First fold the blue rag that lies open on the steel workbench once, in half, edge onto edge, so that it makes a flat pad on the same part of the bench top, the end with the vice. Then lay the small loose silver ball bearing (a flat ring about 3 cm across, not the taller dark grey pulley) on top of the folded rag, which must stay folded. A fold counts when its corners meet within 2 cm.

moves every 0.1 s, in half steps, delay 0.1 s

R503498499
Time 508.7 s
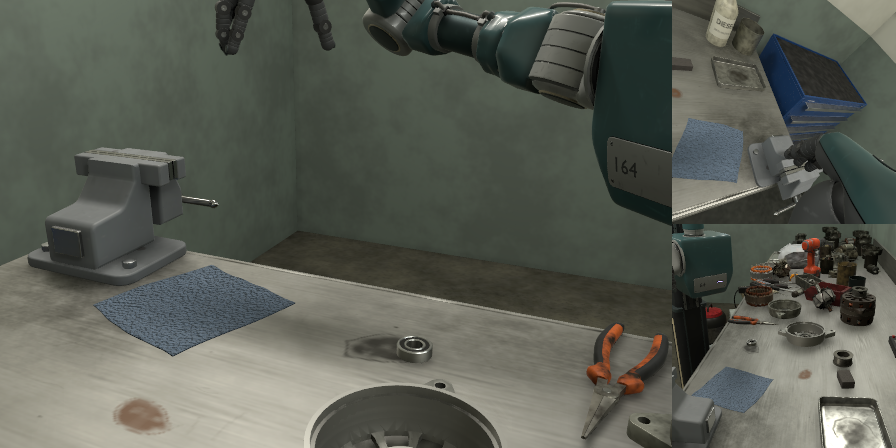C520 R481515448500600500406500467096t515488623i521606624m504606625r487607622l472604602e524509523

R498504492500498500500t500506501i500494501m500494500r500494500l500496502
R489514480500496500500t500511501i500489501m500488500r500488500l500491504
R479526465500492500500t500511501i500488501m500488500r500488500
R470536452500488500500t500512500i500488500m500488500r500488500
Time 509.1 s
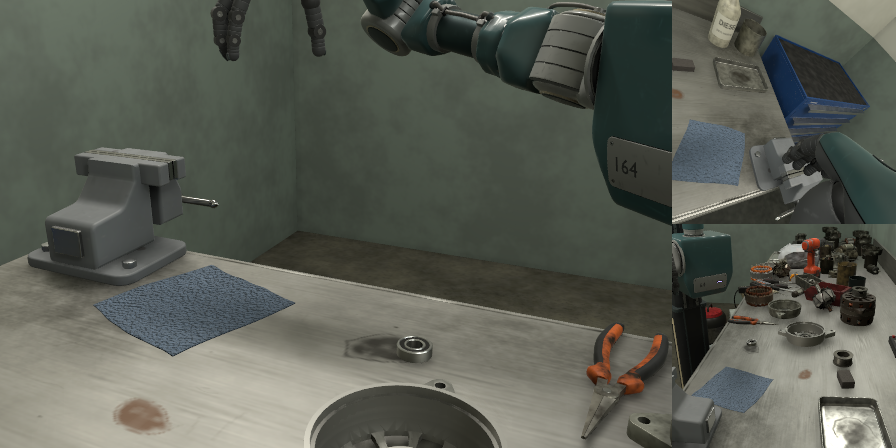C520 R479517446500600500406501465086t515496624i521597626m504598625r487598622l472598605e523509522

R464544446500486500500t500512500i500489500m500488500r500488500l501494503
R463546441499484502500t500512500i500489500m500488500r500488500l501490503
R463546441499484502500t500513500i500489500m500488500r500488500l501485502
R461546440499486502500t500511500i500489500m500488500r500488500l500486501
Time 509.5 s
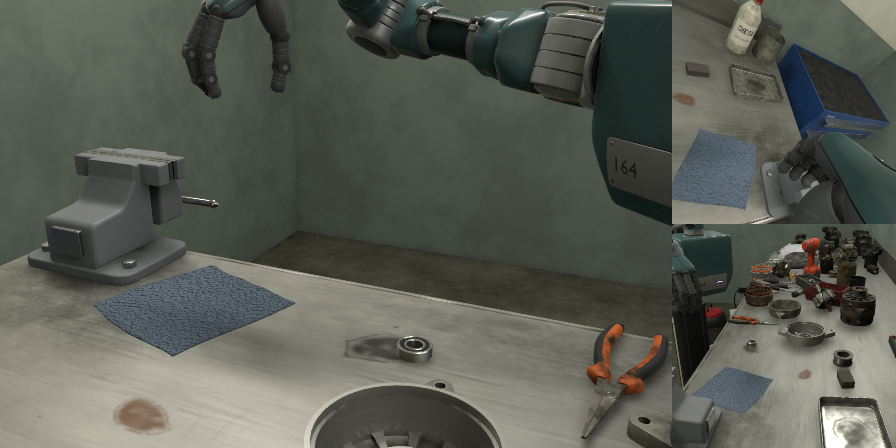C520 R470526435500600500411501455058t515510624i521583626m504583625r488583622l473588609e517510518

R461548440499486502500t500510500i500488500m500488500r500489500l500489500
R463548441499484502500t500508500i500494500m500495500r500495500l500495500
R462548443499484502500t500502500i500496500m500496500r500496500l500496500e471510467
R464550444500484500500t500503500l500497500e473510468
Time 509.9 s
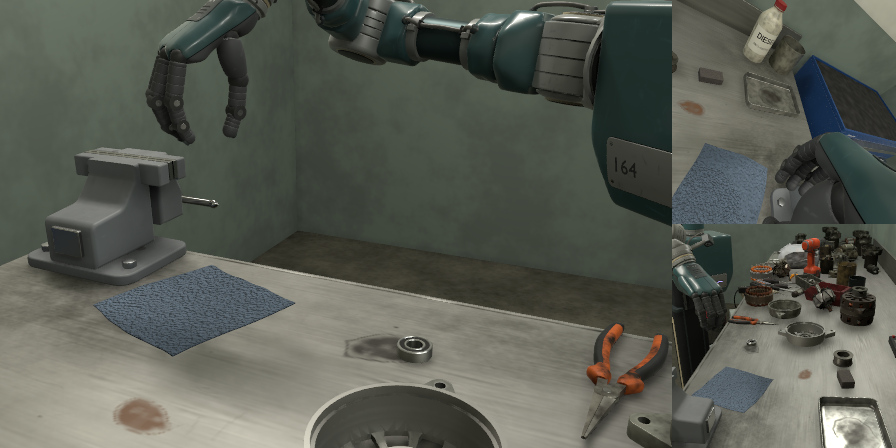C520 R460538421500600500417500444034t515522624i521571626m504571625r488571622l473575609e508513508

R466548447500484500500t500503499i500496499
R470548452499486502500t501510498i500494499m500496499l500498500
R473546459499490502500t500501500i500501500m500499500
R476546462499492502500i500502501m500501500
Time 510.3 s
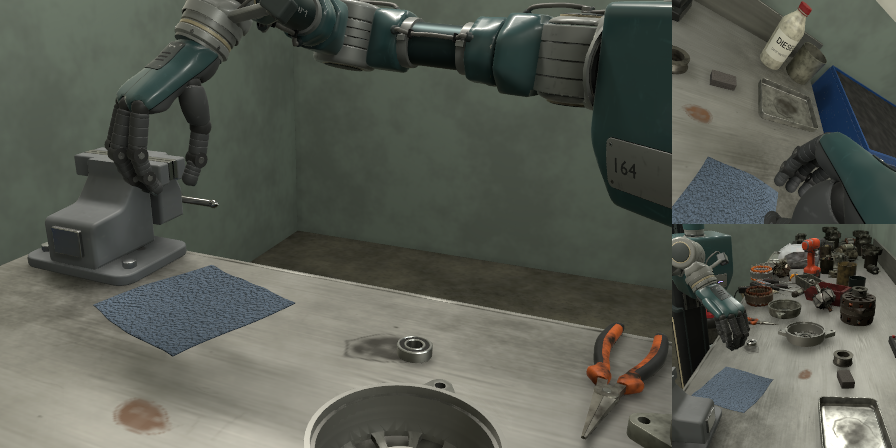C520 R452548411500600500424501435023t516528623i521566625m504568625r488570622l473572609e502516501

R479548465499494502500
R482550468499494502500i500501500m500501500
R482552471500494500500
R484552472500494500500
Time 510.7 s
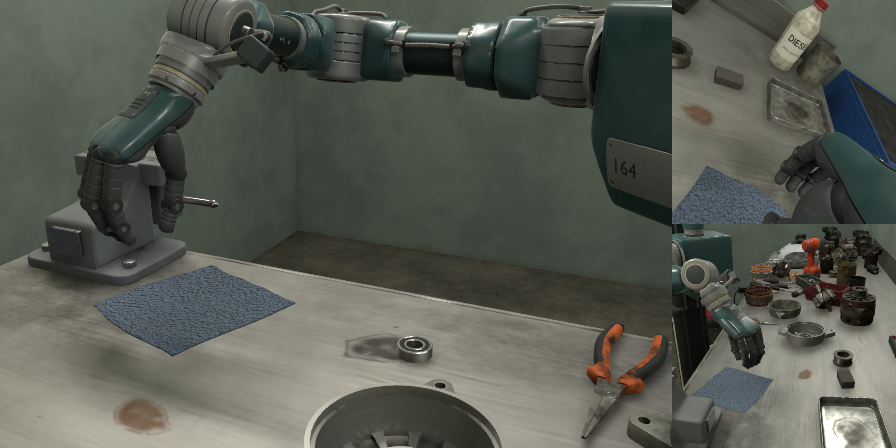C520 R448558405500600500427500432029t515525624i521569626m504569625r488570622l473572609e499519497

R486546476499494502500
R491536483499496502500
R496522491
R500508496
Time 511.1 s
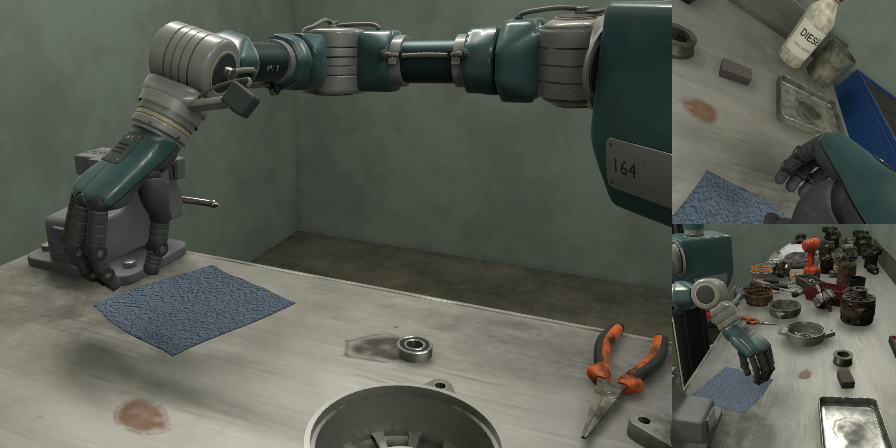C520 R445567401500600500429500430030t515525624i521569625m504569625r488570622l473572609e497524493

hold
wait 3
R504496498
hold
hold
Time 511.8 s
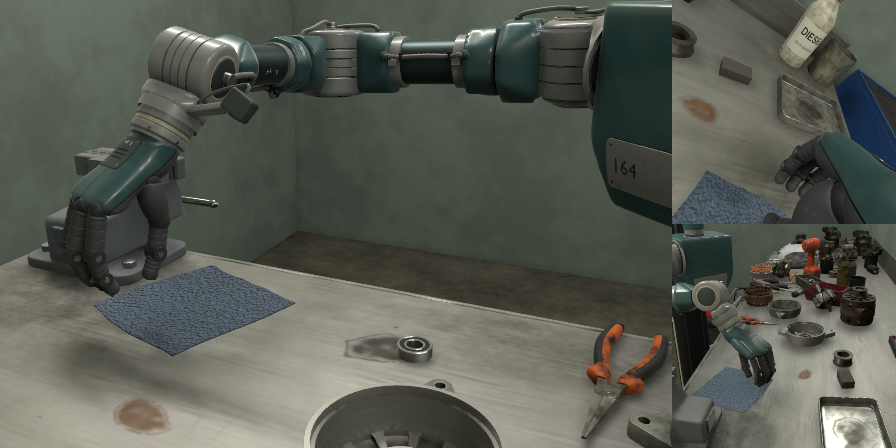C520 R444567401500600500429500430030t515525624i521569625m504569625r488570622l473572609e497524492

hold
R507514500
R510532499
R512540500
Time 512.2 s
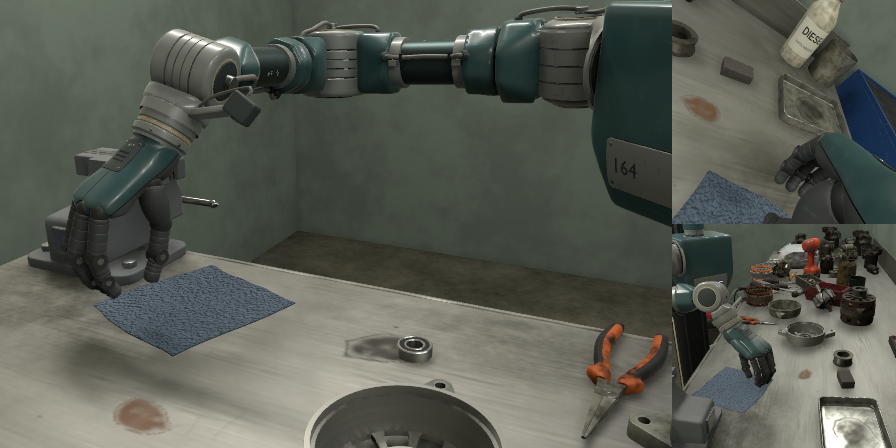C520 R445570401500600500429500430030t515525624i521569625m504569625r488570622l473572609e497525492

R509538501
R505530499
R501524498
R498518496
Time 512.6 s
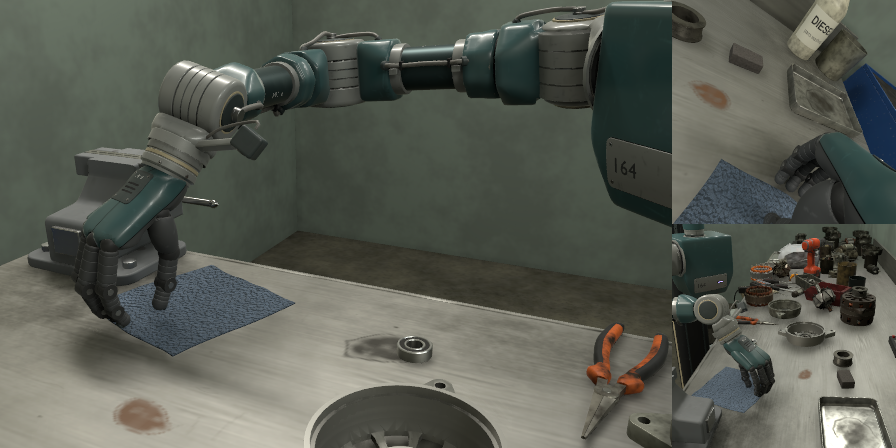C520 R446577401500600500429500430030t515525624i521569625m504569625r488570622l473572609e497528493

R497516498
R498510499
hold
hold
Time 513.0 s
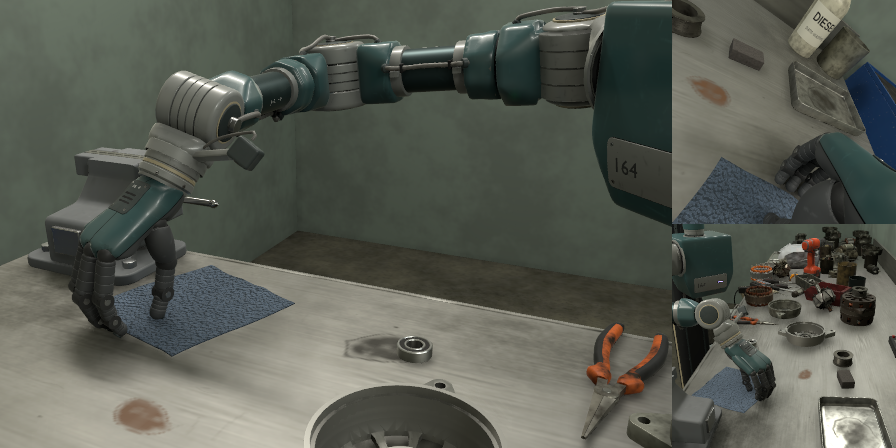C520 R445579401500600500429500430030t515524624i521569625m504569625r488570622l473572609e497529492

R503506499499500502500t500502500i500499500r500495500l500495500
R503506499498500503500t500508498i500496499m500498499r500494500l500494500
R502506501497500505500t500505500i500495500m500495500r500496500l500496500
R502506501495500504500i500496500r500496500l500496500
R504506500495500504500i500497500m500496500
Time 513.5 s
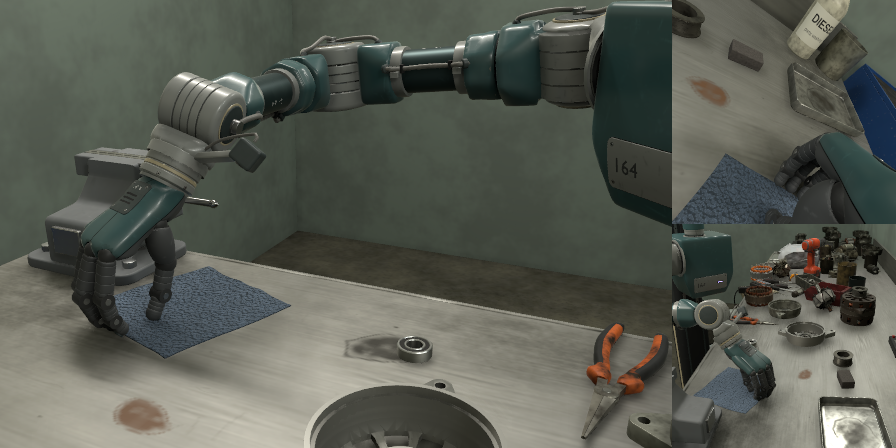C520 R445579401498600498429497430021t515530623i521565625m504566625r488564622l473567609e498529493

R504506500495500504500t500502501i500495500m500495500r500495500l500495500
R504508500494500506500m500495500
R503508502494500506500t500503500i500496500m500495500r500495500l500495500
R503510502t500504500i500495500m500495500
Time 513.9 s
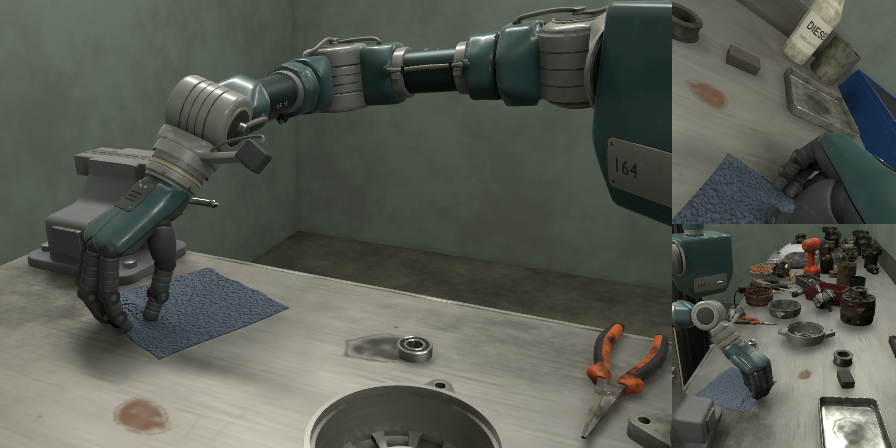C520 R445578400495600494429492430015t515531624i521561625m504562625r488560622l472562609e499530495

Rt500504500
hold
Rt500501500r500498500l500498500
Rt501509497i500493498m500496499r500494500l500494500
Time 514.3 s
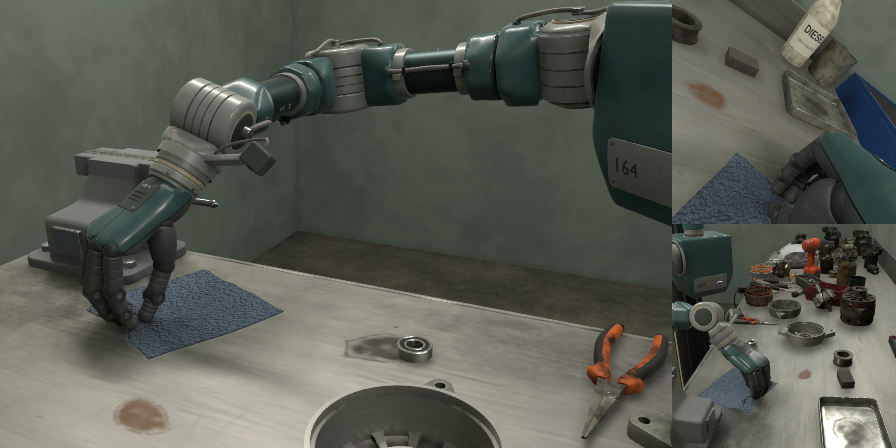C520 R445579401493600493429490430005t515537624i521557625m504557625r488557622l472559609e499530496

Rt502516494i499489496m500494498
Rt502515494i499490496
Rt501511496r500498500l500498500
Rt501508497i500494498
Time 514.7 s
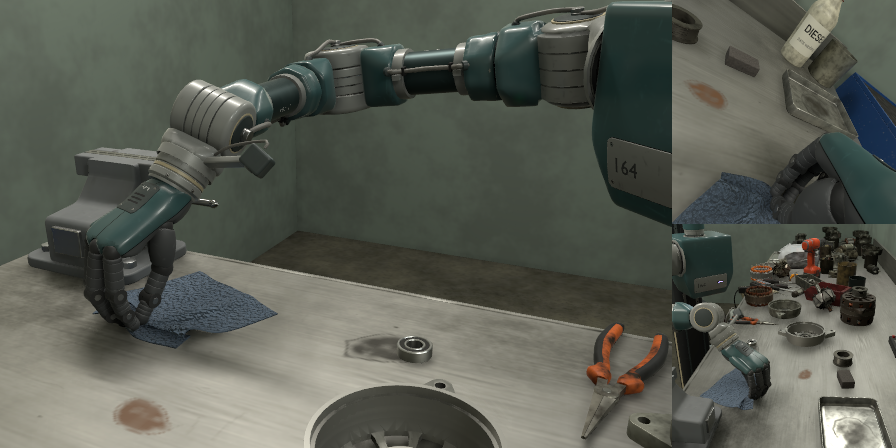C520 R445579400493600493429490430000t516542622i521553625m504554625r488551622l472553609e499531496

Rt501506498i500495498m500498499
Rt500504499i500496499r500499500
Rt500502500i500497499m500499500
Rt500501500i500498499l500499500
Rt500499500
Rt500498501i500498500
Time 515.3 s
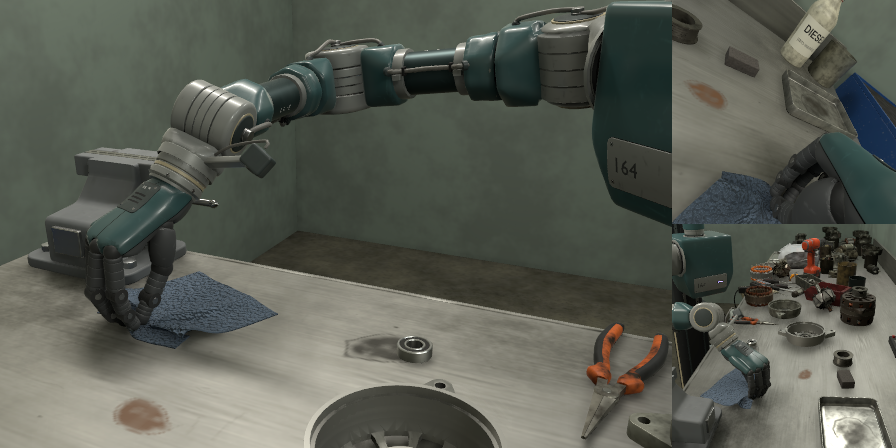C520 R445579401493599493429490430000t516542623i521553625m504554625r487549622l472552609e499531496

Ri500499500
Rt500497501
Rr500499500
R504504500499500502500t500502500i499497500
R504502500498500503500t500506498i499495498m501498499
R510490506497500505500t501508497i499494498m501497499
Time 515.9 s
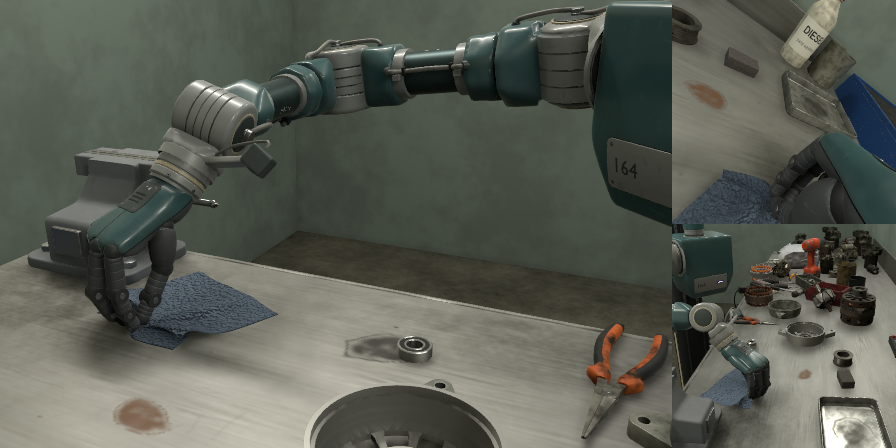C520 R445579401492599492430489430000t515542623i521553625m504553625r487548622l472551609e500531496

R515472514495502504500t501509497i500493498r500499500l501499500
R524460523491504507500t501508497m500497499
R531456530488502512500
R540464535486502515500l500499500
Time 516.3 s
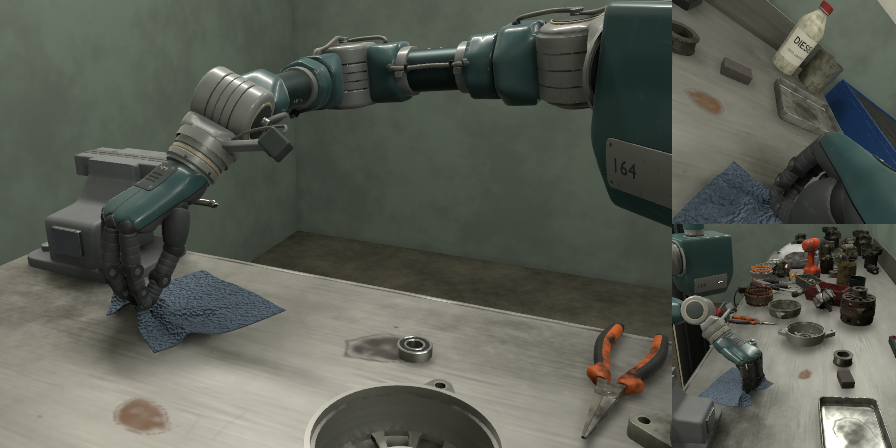C520 R449572405486598487429481432000t515543623i522551625m504553625r487548622l473550609e504529504

R546476541484502516500m500497499
R548492540488502512500
R547506535494504506500
R541518524499506502500t501508497i499494497
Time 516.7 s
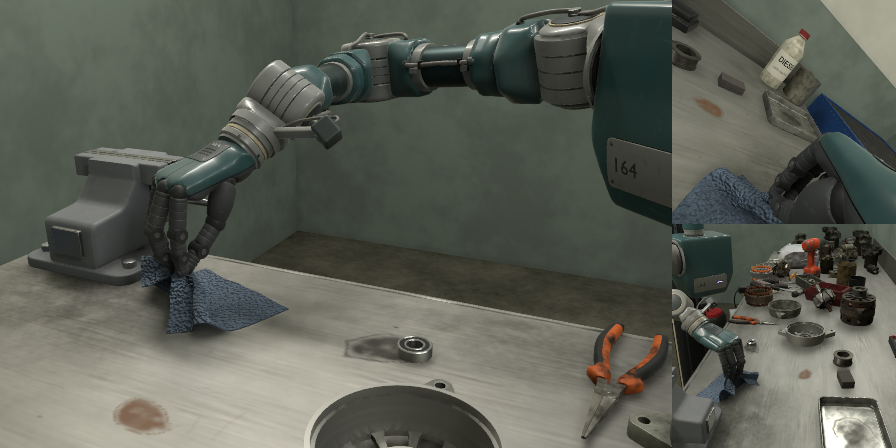C520 R457569412477595479430469435000t515543622i522551625m504552625r487548622l472549609e513529514

R533524519
R522518510m500497499
R510508503
hold
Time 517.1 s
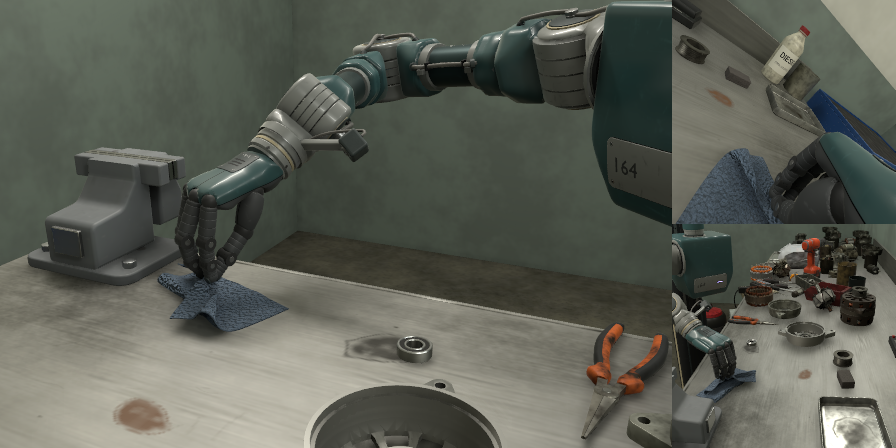C520 R463573416476595480429469437000t515543622i522551625m504552625r487548622l472549609e518530519

hold
Ri499494498
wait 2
R501496503502500497500t501505498i499496498m500499499r500502500l499502500
R502490508506500494500t500497501i500504500m500505500r500508500l499505500
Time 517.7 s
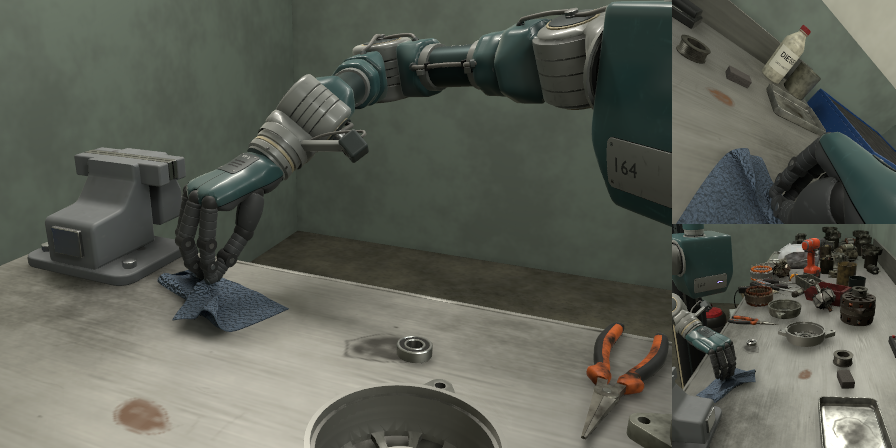C520 R463573415477595480429469437000t515543622i521551625m504552625r487548622l472549609e518530518

R502482513510500492500t500488502i500513501m500511500r500515500l499515500e499480502
R500478516512500488500t500485502i500513501m500512501r500512500l500514500
R500480516512500488500i500509500m500509500r500509499
R502484513509498489500r500506500l501506500
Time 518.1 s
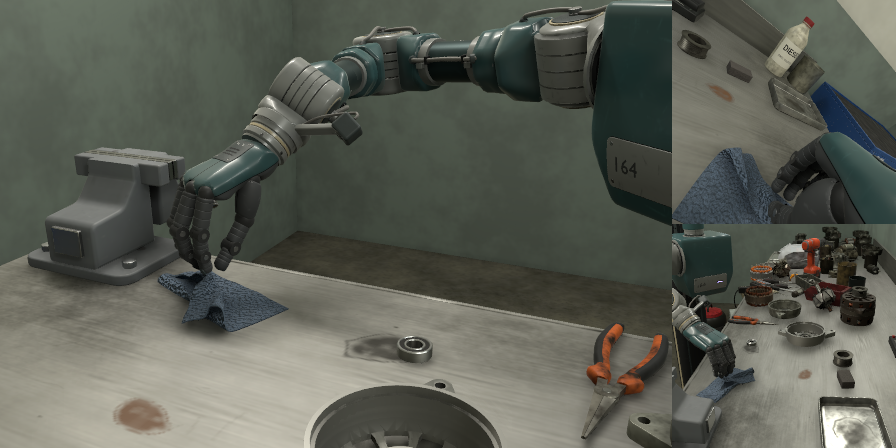C520 R463570419484598486427479435017t515531624i521564626m504563626r487561622l472563609e517526518

R503488506506500494500
R502494501504500498500
hold
hold
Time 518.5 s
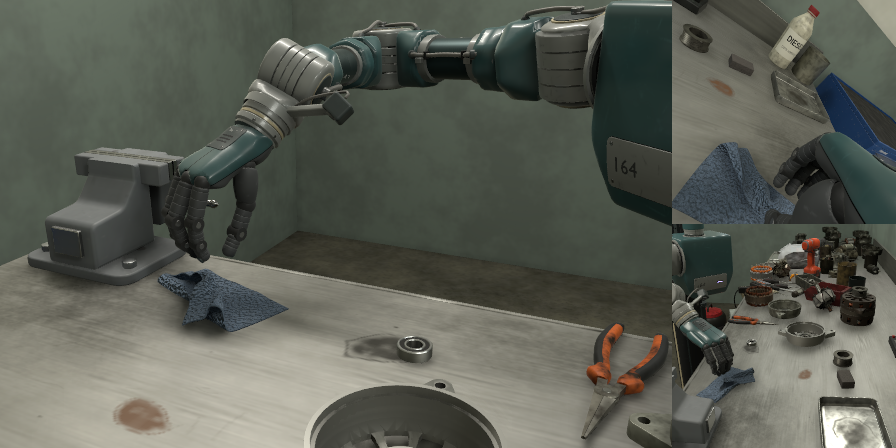C520 R463568421488599490427485434022t515528624i521565625m504566625r487566622l472567610e517525518

hold
hold
R497506512498500503500t500504500i500497500m500497500r500496500l500496500
R490514524495500504500t500505500i500496500m500496500r500495500
R489522531495500504500i500496500m500496500
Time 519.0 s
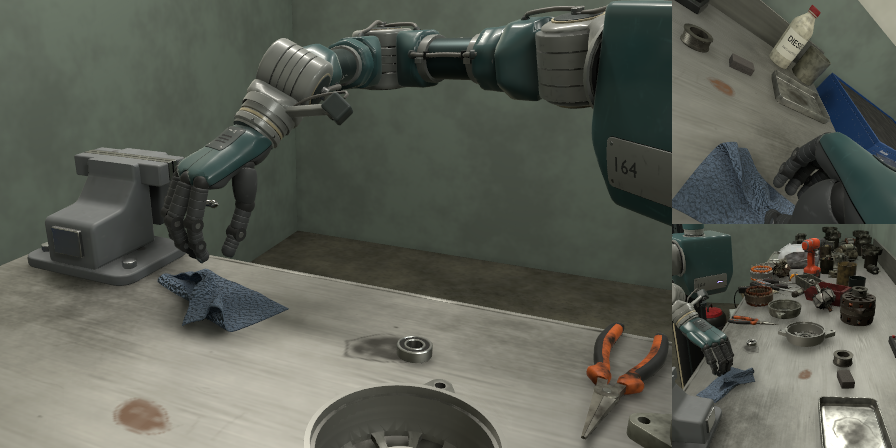C520 R462568421488599489427484434021t515529624i521564625m504565625r487565622l472567610e517525519

R490528524495500504500t501509498i500496499
R495530513t500501500i500499500
R498530503m500499500
R501524498
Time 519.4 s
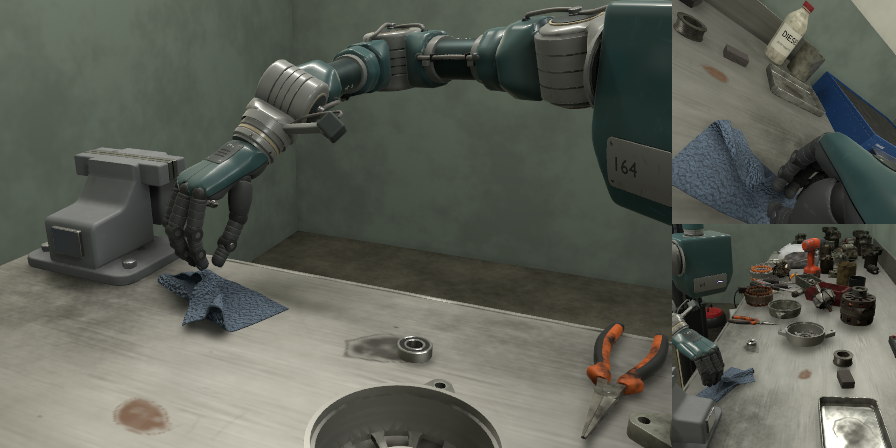C520 R460574427485598486427480435009t516536624i521560625m504561625r487561622l472564609e522526522

R504518498t500496500i500503500m500502500r500503500l500502500
R502508497504500498500
R499502495505500496500t500497500
R495502492506500494500t500494501i500503500m500503500r500503500l500503500
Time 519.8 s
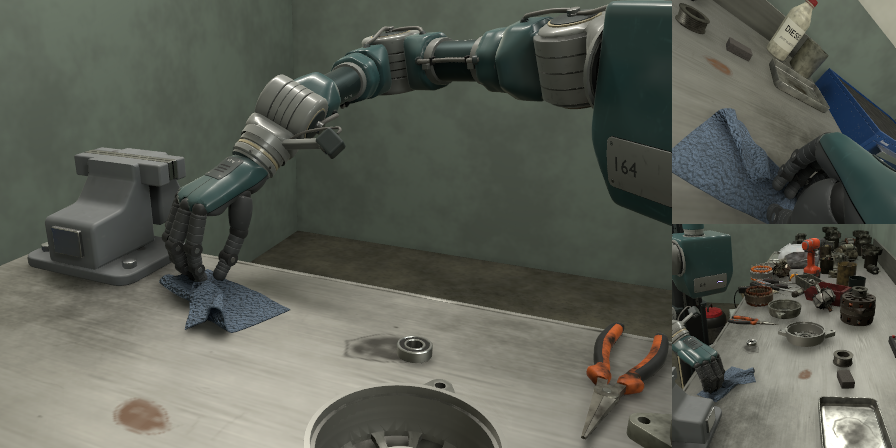C520 R460578426486598488427482434015t515533624i521563625m504563625r487563622l472565610e520527521

R497502494506500494500t500493501i500503500m500503500
R497502494505500496500t500490500i500505500m500505500r500505500l500505500
R497502494504500498500t499492500i500502500m500502500r500502500l500502500
R499502495504500498500t500488500i500505500m500505500r500505500l500506500
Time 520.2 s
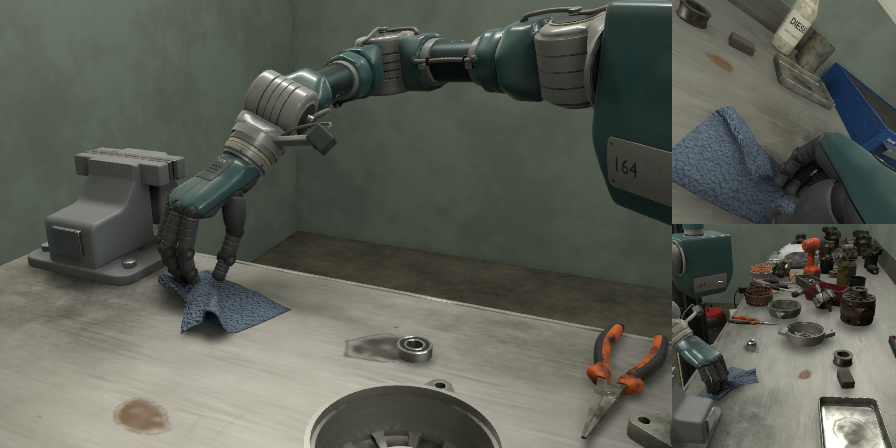C520 R459578425490599491426486434023t515529624i521566625m504566625r487567622l472568610e518527519

R499502495504500498500i500503500r500503500l500504500
R499502495t500488500i500506500m500506500r500506500l500506500
R499502495502500497500t500491501
R498502496t500489501i500506500m500506500r500506500l500505500
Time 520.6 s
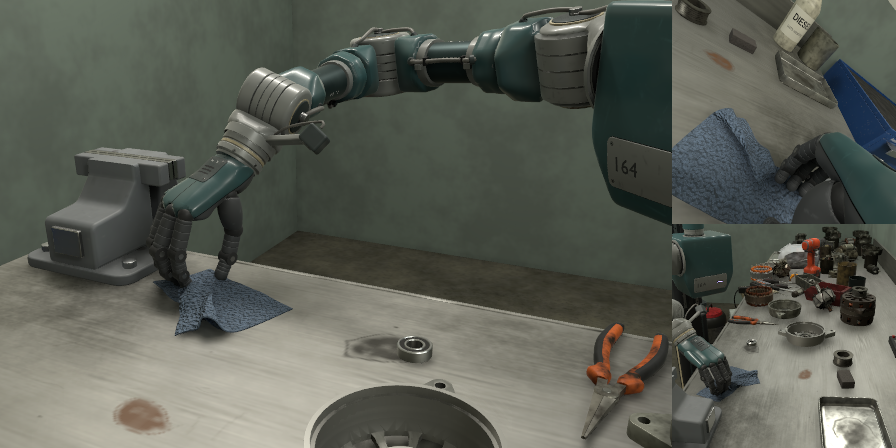C520 R457578424492599493426489433039t515518623i521572625m504572625r487573622l472575610e516527517

R498502496503500499500
R499502495503500499500t500491500i500505500m500505500r500505500l500505500
R499504495
R499504495501500498500t501493499i500505500m500505500r500505500l500505500
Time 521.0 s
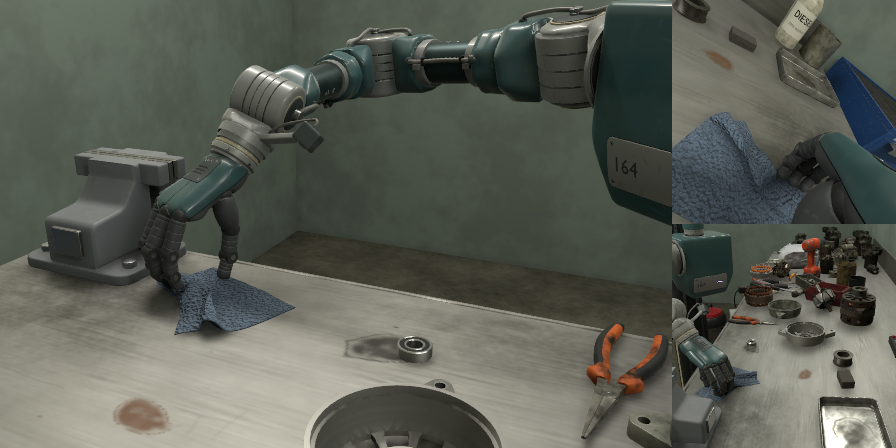C520 R456578423494600494426491433054t514509624i521578625m504578625r487579622l472580610e514527515

R498502496t501494500i500504500r500504500l500504500
R496502495503500499500t501494500i500505500m500505500r500505500l501504500
R499502495503500499500t501494500i500505500m500505500r500505500l501505500
R500502493501500498500t500495500i500505500m500505500r500505500
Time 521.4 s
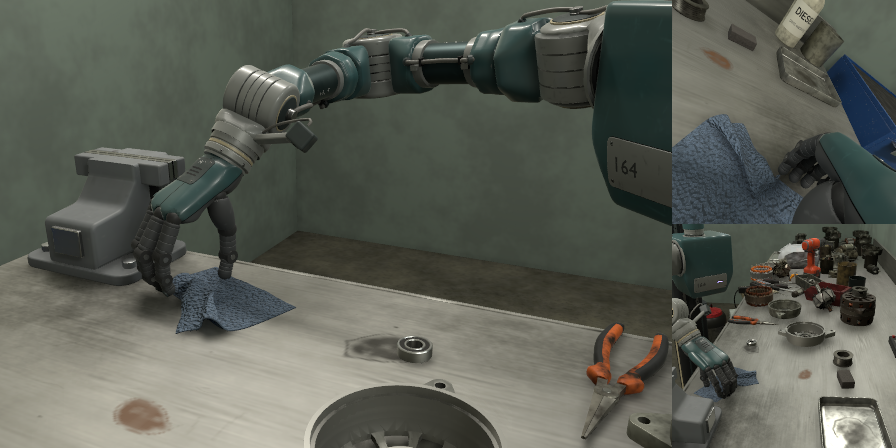C520 R455578423495600496426493433063t515504624i521582625m504583625r487583622l472585610e513528514

R499502495501502498500t500496500i500504500m500504500r500504500
R498502496501502498500t500496500i500504500m500504500r500504500l500504499
R499502495501500498500i500504500m501504500r500504500l500504499
R499502495503500499500t500497500i500505500m501505500r500505500l500505498
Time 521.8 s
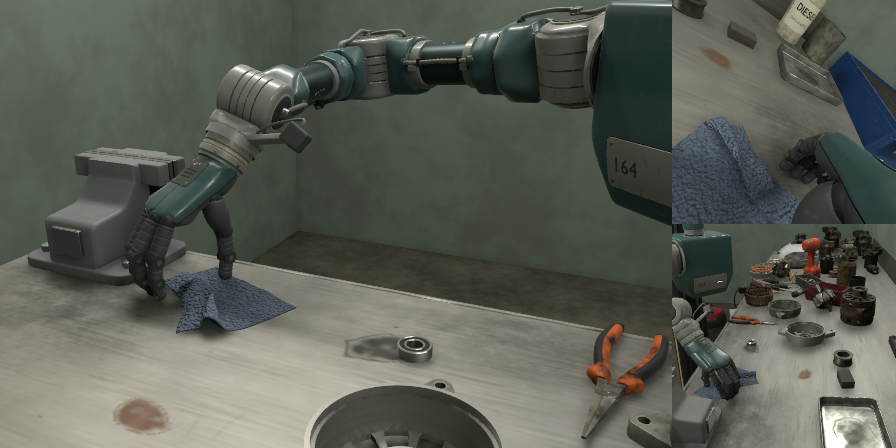C520 R454578422497600497425495434075t515499624i521589625m504589625r487589622l473591609e511528512

R497502494503500499500m500504500
R497500494t501497500i500505500m500505500r500504500l500504498
R499500495501500498500t501498500r500504500
R499500495t501497500i500505500m500505500r500505500l500504498
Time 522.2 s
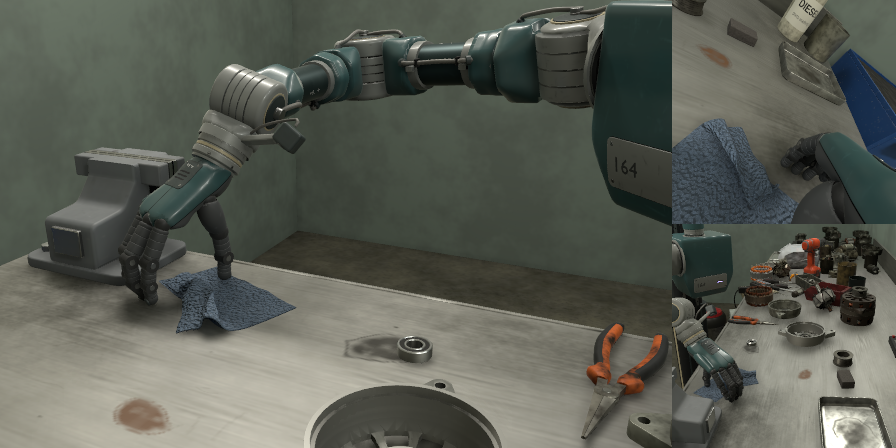C520 R453578421498600498425497433084t515495624i521594625m504594625r487594622l473595607e510528511

R497500494t500498500m500503500
R497500494t500496500i500504500m500505500r500505500l499504498
R499500495t500498500m500503500r500503500
R499500495t501498499i499504499m500505500r500505500l500504498
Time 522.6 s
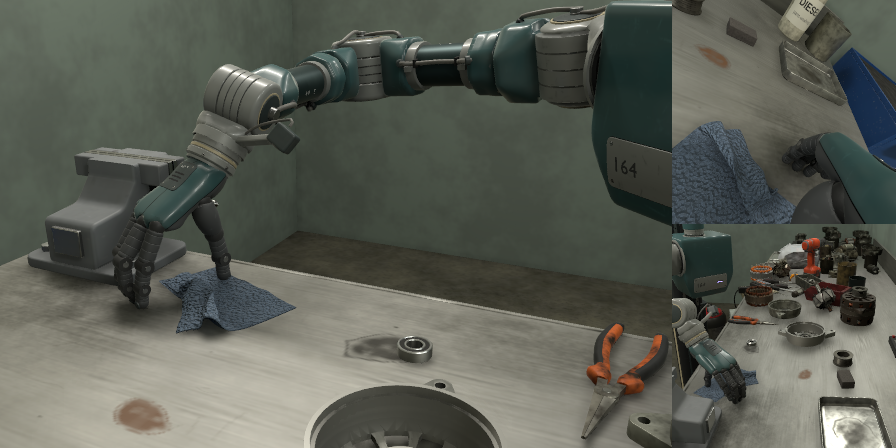C520 R452579420499600499425498433094t515490623i522599625m504599625r487599622l472599605e509528510

R498500496t501500500i499503500m500503500r500503500l500502499
R499500495t501498499i500505499m500505500r500505499l500503498
R499498495t500499499l500502499
Rl500501500
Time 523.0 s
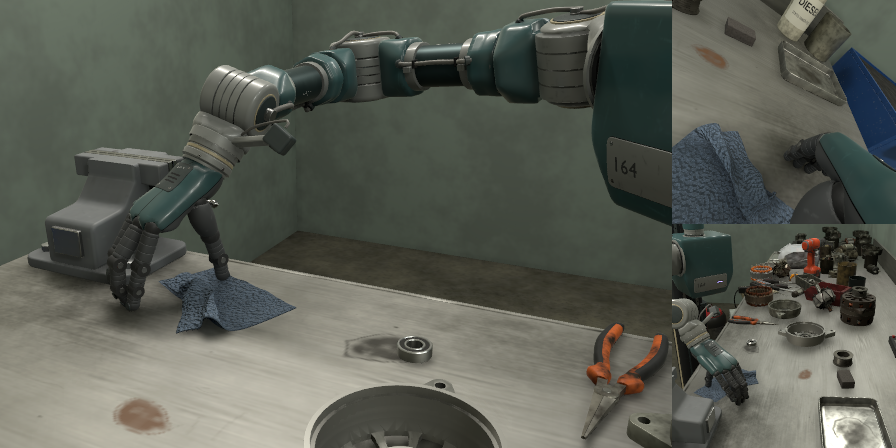C520 R451579419499600499425498433096t516488623i521604625m504604625r487604622l472603603e508528509

Rt499501500
Rt499500501l500499500
Rl500501500
hold
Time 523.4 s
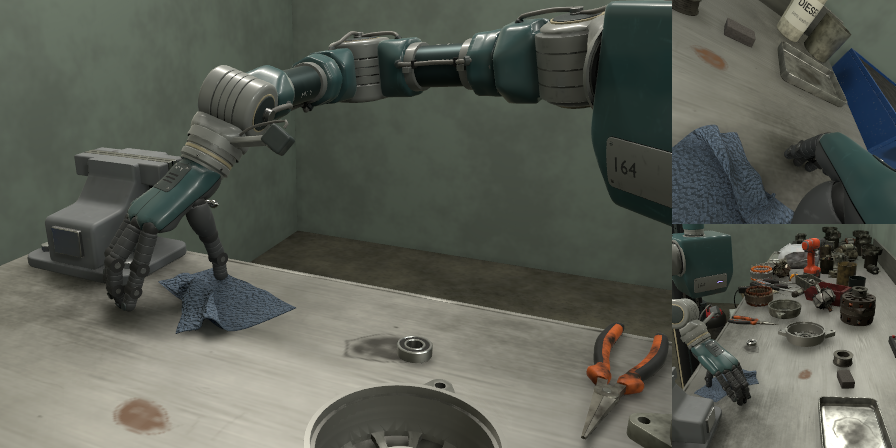C520 R451579419498600498425498433096t515487622i521606624m504606625r487607621l472603603e508528509

hold
R502492501t500503501i500497501m500498500r500497500l500499501
R502484504499500502500t500508502i500496501r500494500l500496502
R504480505t500502501i500498501m500498500r500497500l500499501e505486508
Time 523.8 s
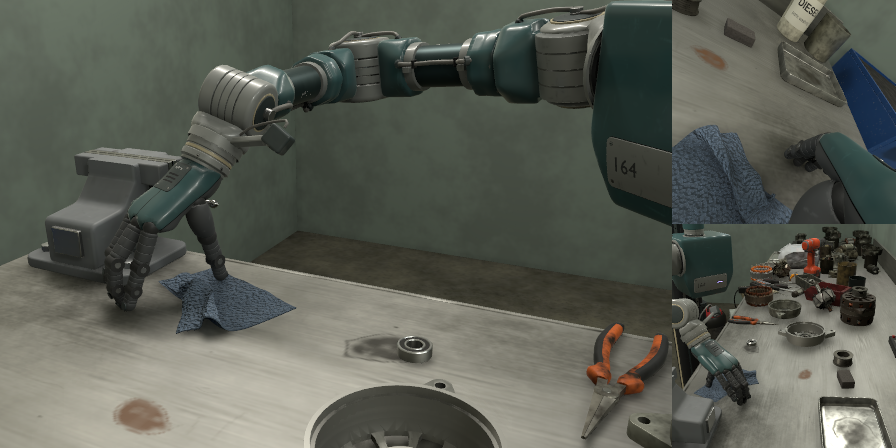C520 R451578419498600498425498433096t515488623i521605624m504606625r487606621l472604602e508528509

R504480505t500505500i500495500m500495500r500495500l500497502
R503482506t500503500m500495500l500499501
R503486506t500506500i500494500m500495500r500494500l500496502
R503490506m500495500
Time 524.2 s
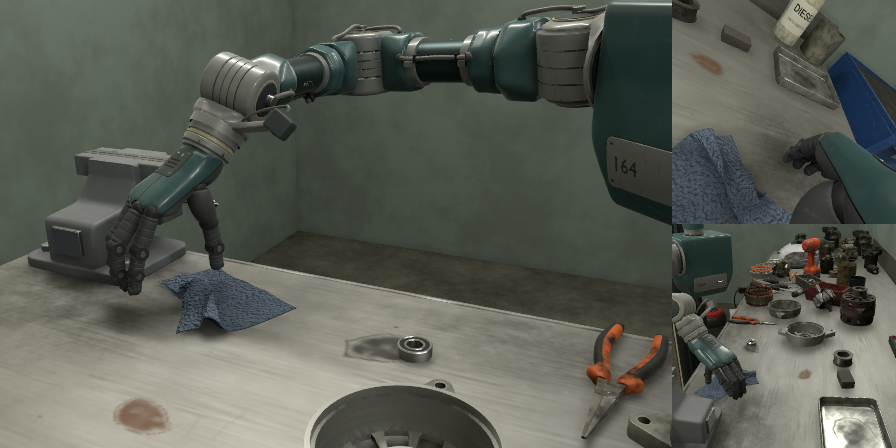C520 R451574420498600498425497433090t515495624i521599625m504601625r487599621l472600605e509526510

R503494506t500509501i500495501m500497500r500495500l500496502
R504498505t500502500i500497500m500498500l500498501
R505500503499500502500t500504500i500495500m500495500r500495500l500496502
R508500502
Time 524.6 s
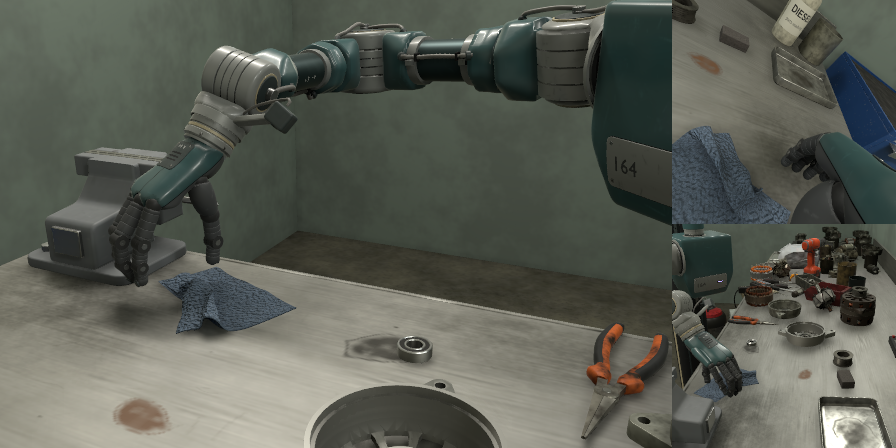C520 R452573422498600498425497433078t515502625i521594626m504596625r487594621l472595607e510525511

R507498504t500504500i500496500m500495500r500495500l500496502
R507498504t500504500i500496500m500495500l500497501
R507498504t500504500i500495500m500495500r500495500l500496501
R508498502t500504500i500495500m500495500l500497500
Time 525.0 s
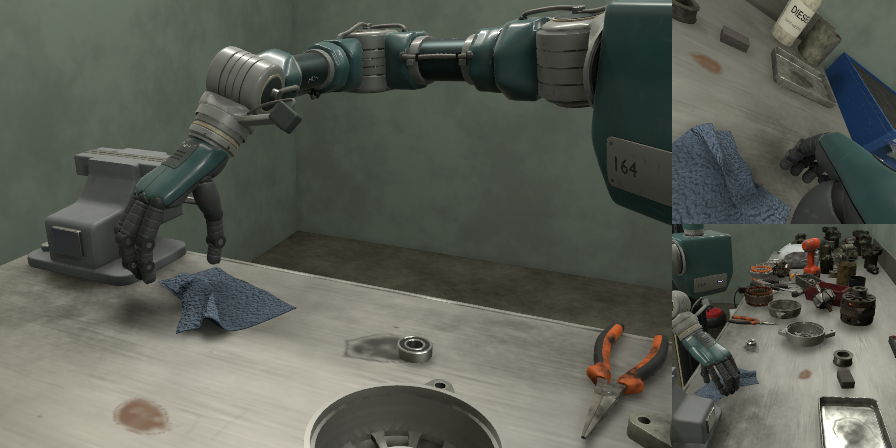C520 R453573423497600497425496433068t515506625i521588625m504589625r487588621l473589609e511525513

R508498502499500502500t500504500i500495500m500495500r500494500l500498499
R508500502t500504500i500496500m500495500
R507500504t500504500i500495500m500495500r500495500
R507498504t500504500i500496500m500495500l500497500
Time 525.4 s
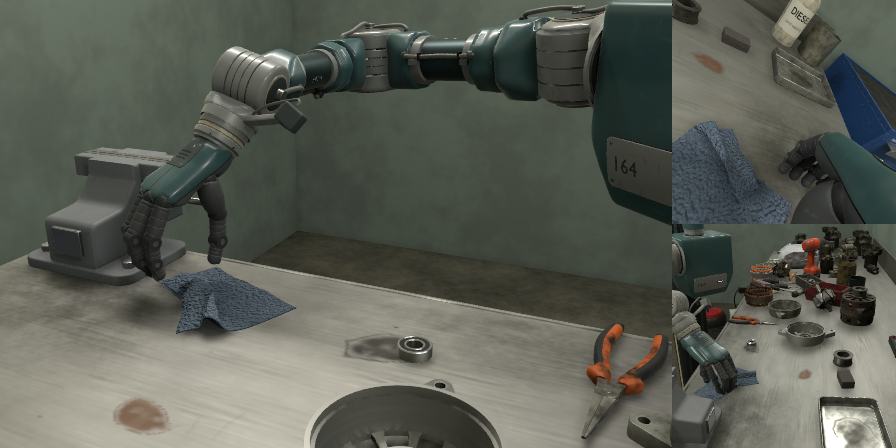C520 R454573424496600497425495433059t515510625i521583625m504584625r487583621l473584610e512525514

R509498505499500502500t500504500i500495500m500495500r500495500l500494500
R510498503t500504500i500496500m500495500
R508500502t500504500i500495500m500495500r500495500l500496500
R506500501t500504500i500496500m500495500r500496500l500496500
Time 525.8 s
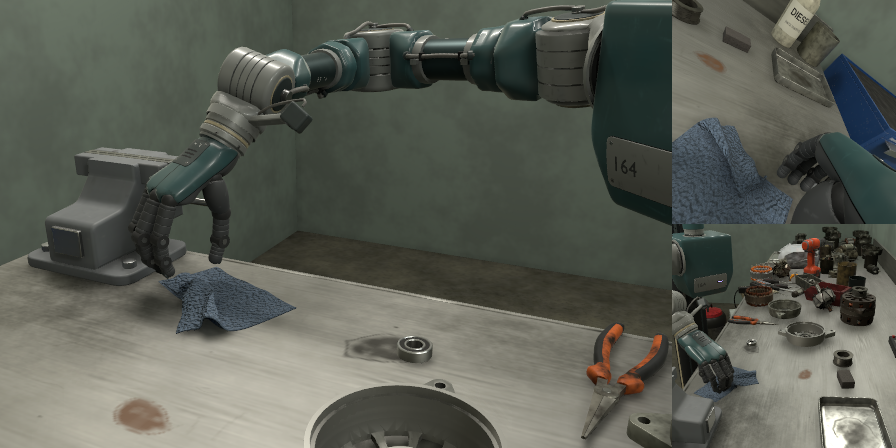C520 R455573425496600496426494434048t515514625i521577625m504578625r487577621l473579609e514525515

R507500504499500502500t500504500i500495500m500495500r500495500l500495500
R509500505t500504500i500496500m500496500r500496500l500495500
R509500505499500502500t500505500i500495500m500495500r500496500l500495500
R508504502497500501500t500505500i500496500m500496500r500496500l500496500
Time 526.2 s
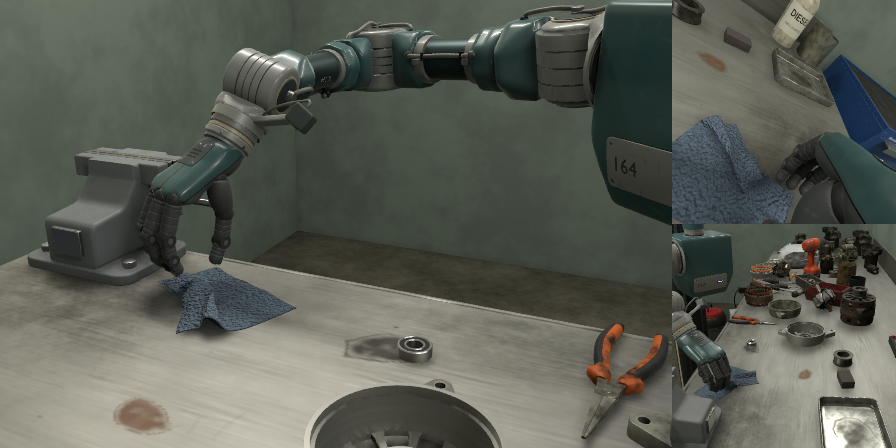C520 R456573426495600496426493434038t515519625i521571625m504572625r487572621l473574609e515525516

R508508502496500502500t500505500i500495500m500495500r500496500l500495500
R507510504t500505500i500496500m500496500r500496500l500496500
R507512504498500503500t500505500r500497500
R506512501t500508498i500496499
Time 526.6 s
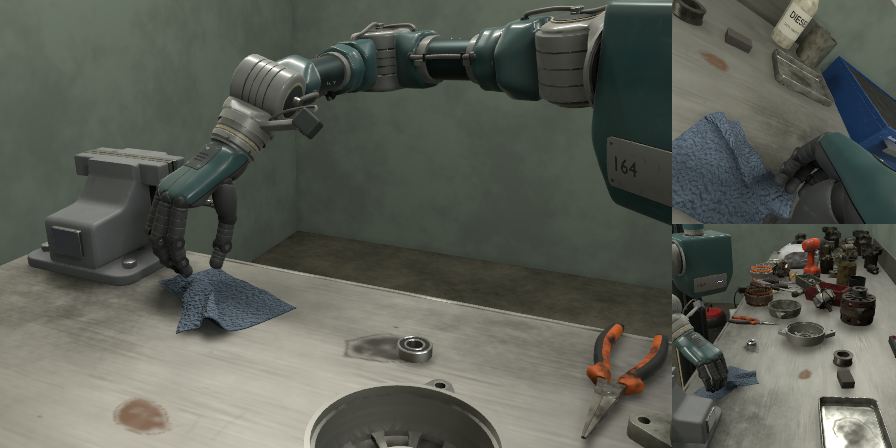C520 R457575427494600494426491434026t515525625i521566626m504566625r487567621l473568609e517526518

R504514500t501515496i500492498m500496499
R501512498t500501500i500501500m499500500
R501512498i500503501m500501500
Rt499493502
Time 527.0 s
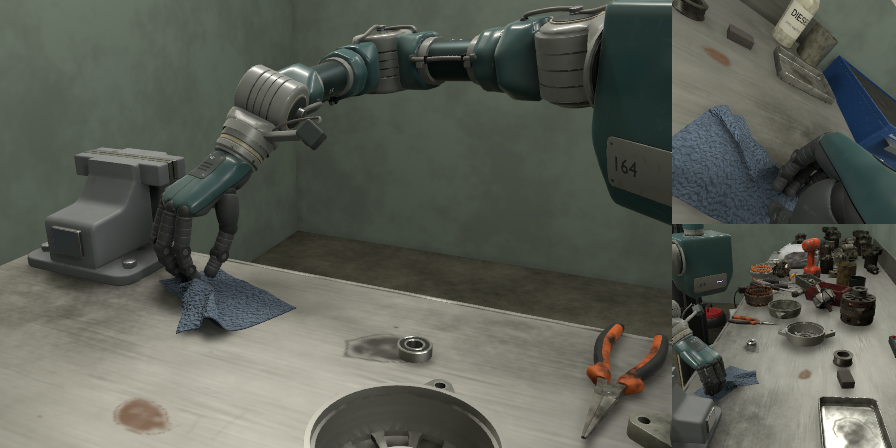C520 R457578427493600493426490434014t516534623i521562625m504563625r487565621l473567609e517527518

hold
Rt499495501
hold
Rt499494501
R504504500498500503500
R504504500495500504500t500491501i500503500m500503500r500502500l500502500
